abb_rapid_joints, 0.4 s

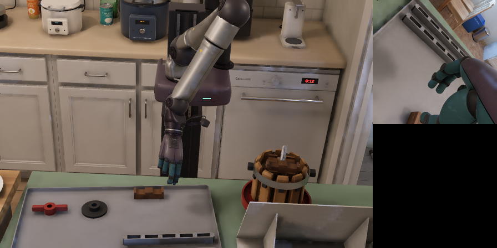R joints -32 49 -40 130 -30 -35 38, 461 -27 963, 2 -14 -99, 100 8 0, 38, tips 15 20 124, 24 74 126, 6 74 125, -10 40 66, -21 39 60. Torso joints 831. Base. Camera 1898 -14 2005, -86 2 -50, -1 100 5
MoveAbsJ [-32.5,49.4,-39.7,130.2,-29.6,-35.1,37.7], vmax, fine, tool0;
g_MoveTo 38.3;
Set_thumb [14.8,20.3,124.3];
Set_index [23.9,73.7,125.5];
Set_middle [5.8,73.6,125.2];
Set_ring [-9.8,40.3,65.7];
Set_little [-21.4,39.4,59.8];
Set_torso [830.5];
Set_base [0.0,0.0,0.0];

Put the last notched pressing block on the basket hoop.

MoveAbsJ [-21.6,61.0,-39.5,127.6,-31.7,-49.0,34.5], vmax, fine, tool0;
g_MoveTo 38.6;
Set_thumb [15.0,20.4,124.3];
Set_index [23.9,73.6,125.5];
Set_middle [5.8,73.6,125.1];
Set_ring [-9.8,40.4,65.3];
Set_little [-20.8,39.0,59.3];
